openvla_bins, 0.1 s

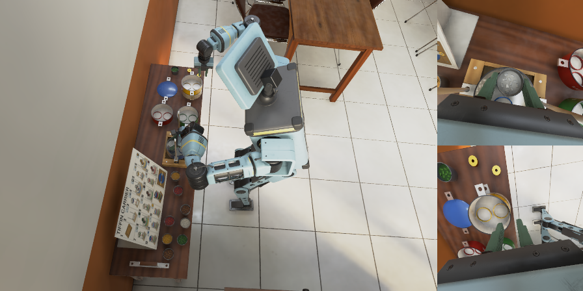R -95 -433 1824, -10 46 88, 99 1 10, 28. L -259 -11 1692, -67 33 67, 4 -88 48, 50. Base. Camera 1586, 10 -47 -88

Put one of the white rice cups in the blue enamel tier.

128 128 128 128 128 128 64 127 131 133 128 128 128 106 128 128 128
